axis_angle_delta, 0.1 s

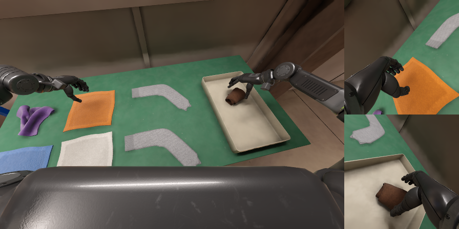R 501 -379 893, 0 1 -100, 75 66 0, 95, tips 15 -9 124, 21 102 126, 4 102 125, -13 102 122, -28 100 105. L 420 439 963, 0 0 -100, -99 10 0, 50, tips 15 -14 124, 21 -79 125, 4 -79 125, -13 -80 122, -28 -82 109. Base. Head 0 60. Camera 64 0 1407, 48 0 -88, 0 -100 0

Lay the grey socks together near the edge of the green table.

right position: 0.0 0.0 2.4; rotation: 0.16 0.98 -0.09 0.1; gripper: 9.5; thumb: 0.0 0.1 0.0; index: 0.0 0.0 0.0; middle: 0.0 0.0 0.0; ring: 0.0 0.0 0.0; little: 0.0 0.1 -0.1
left position: 0.0 0.0 0.0; gripper: 5.0; thumb: 0.0 0.0 0.0; index: 0.0 0.0 0.0; middle: 0.0 0.0 0.0; ring: 0.0 0.0 0.0; little: 0.0 0.0 0.0
base: 0.0 0.0 0.0
